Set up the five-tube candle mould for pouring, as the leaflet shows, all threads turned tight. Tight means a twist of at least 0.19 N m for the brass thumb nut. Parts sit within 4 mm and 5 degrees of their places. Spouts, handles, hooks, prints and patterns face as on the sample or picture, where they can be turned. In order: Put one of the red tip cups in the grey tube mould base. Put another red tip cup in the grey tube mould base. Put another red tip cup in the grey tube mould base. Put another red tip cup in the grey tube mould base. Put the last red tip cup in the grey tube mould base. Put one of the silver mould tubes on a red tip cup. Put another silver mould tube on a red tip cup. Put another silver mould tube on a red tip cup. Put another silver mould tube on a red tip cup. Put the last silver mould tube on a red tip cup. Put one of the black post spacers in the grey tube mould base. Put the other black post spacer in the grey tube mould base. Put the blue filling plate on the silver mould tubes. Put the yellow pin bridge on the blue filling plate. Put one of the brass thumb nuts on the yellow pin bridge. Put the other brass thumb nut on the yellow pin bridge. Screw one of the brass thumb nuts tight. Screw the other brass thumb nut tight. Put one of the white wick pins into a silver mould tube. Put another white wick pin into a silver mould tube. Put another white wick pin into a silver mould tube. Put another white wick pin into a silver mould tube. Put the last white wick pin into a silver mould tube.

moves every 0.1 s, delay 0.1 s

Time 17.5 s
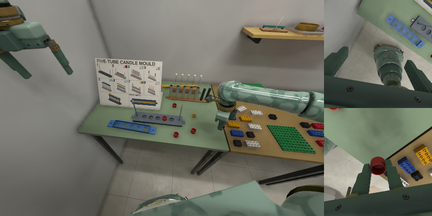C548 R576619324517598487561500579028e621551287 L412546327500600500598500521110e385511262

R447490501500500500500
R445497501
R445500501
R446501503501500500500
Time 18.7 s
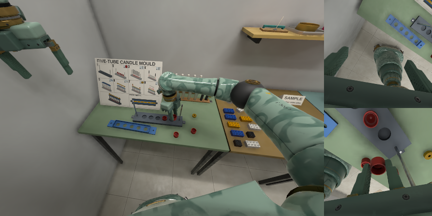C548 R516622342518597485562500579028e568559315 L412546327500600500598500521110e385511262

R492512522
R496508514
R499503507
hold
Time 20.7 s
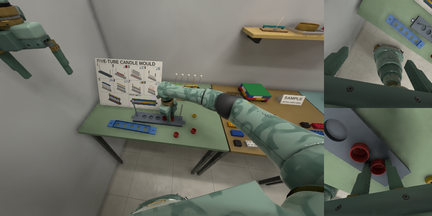C548 R516639350518598487562500579028e560568312 L412546327500600500598500521110e385511262

R500498499
R500491500
R500483502
R498475510500501501500
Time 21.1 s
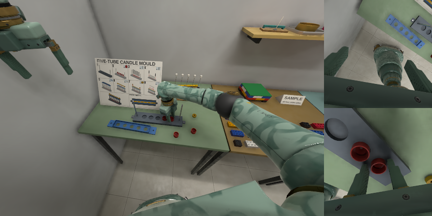C548 R516637350517598487562500579036e561566313 L412546327500600500598500521110e385511262

R497470519501502502507
R502469520502504503500
R510471514503506504500
R522476496504507504500
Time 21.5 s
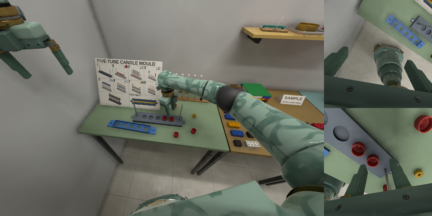C548 R515626356515598488564500577043e560561315 L412546327500600500598500521110e385511262

R530482477504506503500
R533485467503505503500
R533488464502505503500
R534495464502505503500
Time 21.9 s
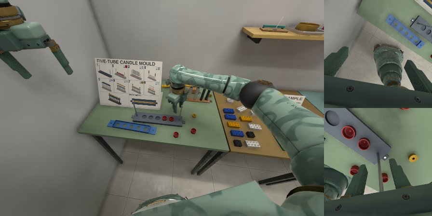C548 R526617349508599493571499571043e581557313 L412546327500600500598500521110e385511262

R534503465503505503500
R531516469503506503500
R527527475502506503500
R520530482502504503500
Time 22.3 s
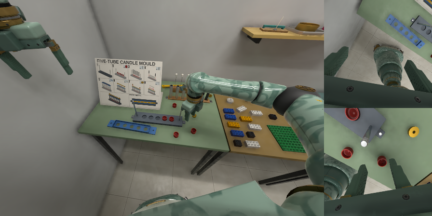C548 R540618335503600497576499565043e602557303 L412546327500600500598500521110e385511262

R512527489502503502500
R507521494501502501500
R505514497500501501500
R503507498
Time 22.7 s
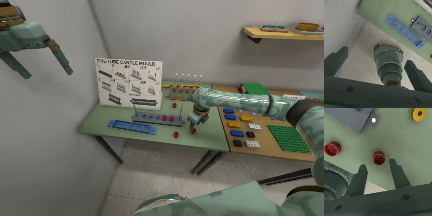C548 R546630330500600500579500561043e608562296 L412546327500600500598500521110e385511262

hold
hold
hold
R500505500
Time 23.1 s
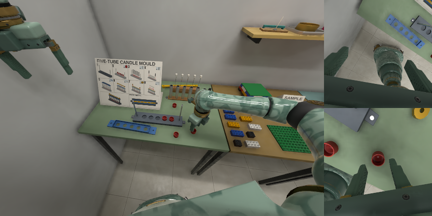C548 R547632329500600500579500561043e609563296 L412546327500600500598500521110e385511262

R500511500
R500516499
R500518499
R500515499
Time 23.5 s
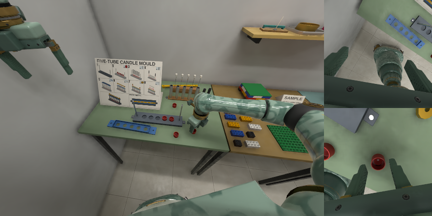C548 R547638330500600500580501561043e608566295 L412546327500600500598500521110e385511262

R500510499
R500505500
hold
hold
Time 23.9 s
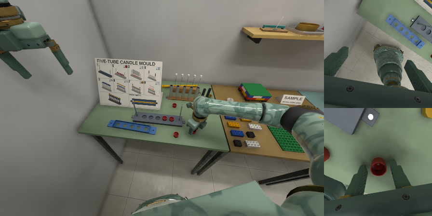C548 R547641330500600500580500561043e607567295 L412546327500600500598500521110e385511262

R500499499500500500481
hold
hold
hold
R500498500
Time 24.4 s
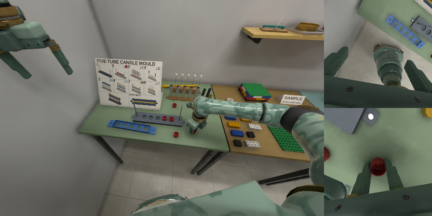C548 R547641329500600500580501561028e607567295 L412546327500600500598500521110e385511262

R500492500
R497484500
R486478499
R472477498501500500500
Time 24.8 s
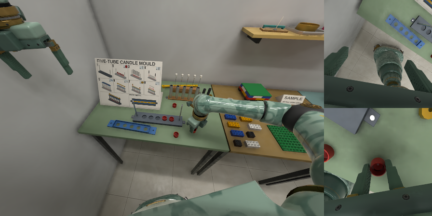C548 R546636330500600500580500561028e608566295 L412546327500600500598500521110e385511262

R460480497
R454484496
R452487497e462503520
R451487499e459503519
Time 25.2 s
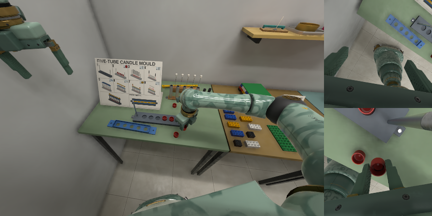C548 R529629328500600500580500561028e598564303 L412546327500600500598500521110e385511262

R451489504
R452492510
R456495520
R461499528
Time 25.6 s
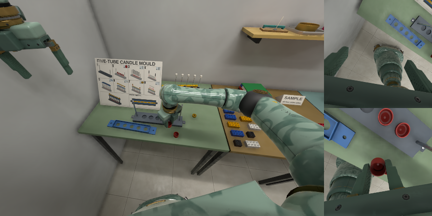C548 R508625331500600499580500561028e579565311 L412546327500600500598500521110e385511262

R468504534
R475507537
R483508535
R489507530
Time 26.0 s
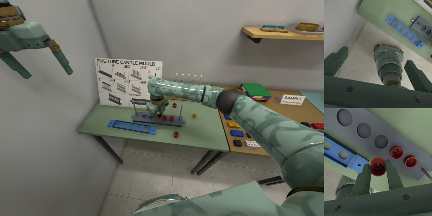C548 R495627346500600499580501560028e560565313 L412546327500600500598500521110e385511262

R494505522
R496503514501500500500
R498502507
hold
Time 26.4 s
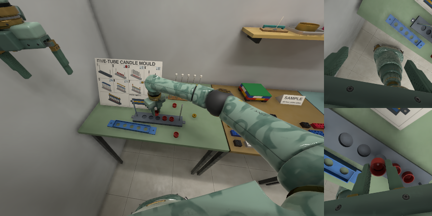C548 R492629354500600500580500560028e550565313 L412546327500600500598500521110e385511262

R501500500
hold
hold
hold
R502505497
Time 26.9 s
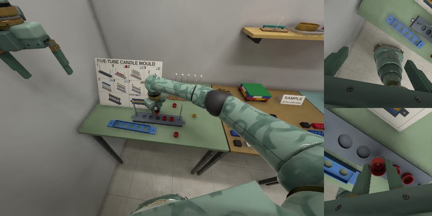C548 R492629355500600500580500560028e550565313 L412546327500600500598500521110e385511262

R504511496
R504514495
R504513496
R503512497
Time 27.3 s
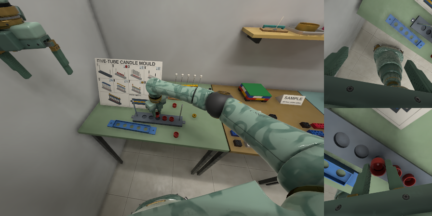C548 R493633354500600500580500561028e551567312 L412546327500600500598500521110e385511262

R501511499
R500509499
R500508499
hold
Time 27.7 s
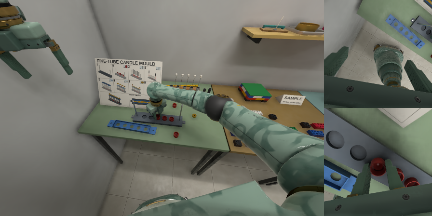C548 R494638353500600500580500560028e551570311 L412546327500600500598500521110e385511262

hold
hold
R499499500500500500510
R499499500500500500508
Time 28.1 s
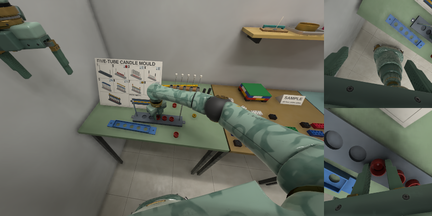C548 R494639353500600500580500560028e551570311 L412546327500600500598500521110e385511262

hold
hold
R501498499
R501492499
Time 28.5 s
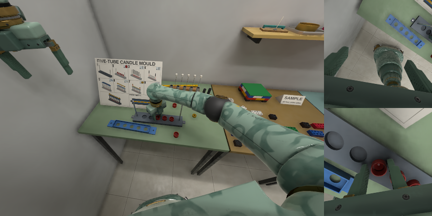C548 R493639353500600500580500560036e550570311 L412546327500600500598500521110e385511262

R499485498
R493479490
R487478480
R481486471
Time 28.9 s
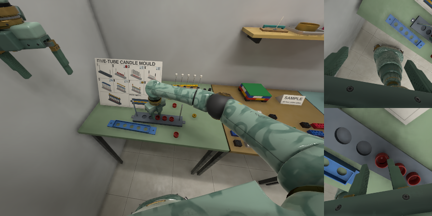C548 R491632350500600500580500561036e552568312 L412546327500600500598500521110e385511262

R478496465500500500500
R479501467
R483501473
R488501480500500500500
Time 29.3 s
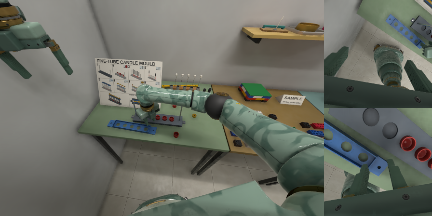C548 R482630335500600500580500560036e550568311 L412546327500600500598500521110e385511262

R492501487
hold
hold
hold
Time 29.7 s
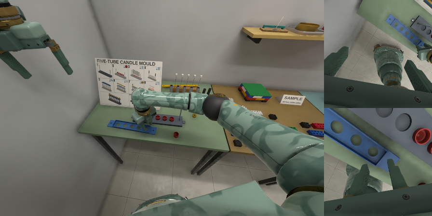C548 R480631332500600500580500560036e548569311 L412546327500600500598500521110e385511262

B500499504
B501495516
R500499499 B503490533
B505485549
B507482560
